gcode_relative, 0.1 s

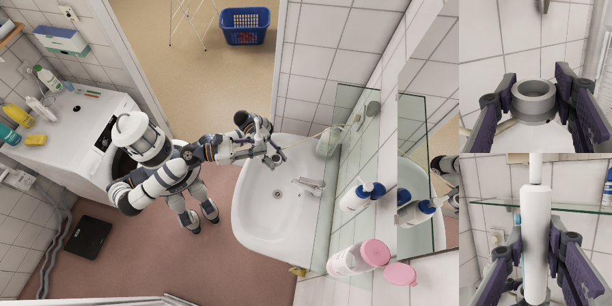R 302 329 1353, 38 92 5, 92 -38 0, 25. L 322 390 1216, 100 8 -3, 8 -100 0, 43. Camera 651 102 2053, -46 16 -87, 46 88 -9

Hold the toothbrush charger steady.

T1 G91 G1 X4.7 Y10.0 Z-4.1 A0.8 B-0.2 C0.0 S0.0
T2 G91 G1 X1.7 Y-3.3 Z-2.4 A0.3 B-0.3 C-0.7 S33.1
